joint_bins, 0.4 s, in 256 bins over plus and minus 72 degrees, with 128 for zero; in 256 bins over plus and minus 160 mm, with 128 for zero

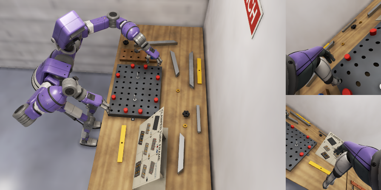R joints 92 108 -27 125 -76 82 -155, 346 -381 367, 0 0 -100, 100 0 0, 96, tips 15 -12 123, 21 106 124, 4 106 125, -13 107 122. L joints 106 48 -80 96 59 -61 40, 610 170 127, 0 0 -100, -97 24 0, 62, tips 15 -8 124, 24 -85 125, 6 -85 125, -10 -40 66. Torso joints 405. Base. Camera 683 -1081 1529, -7 56 -82, 100 9 -2

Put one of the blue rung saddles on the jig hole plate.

128 128 129 128 128 128 128 255 128 128 128 128 128 128 128 128 128 128 128 128 123 145 128 126 128 135 127 163 128 128 128 128 128 128 128 128 128 128 128 128 127 128 128 128
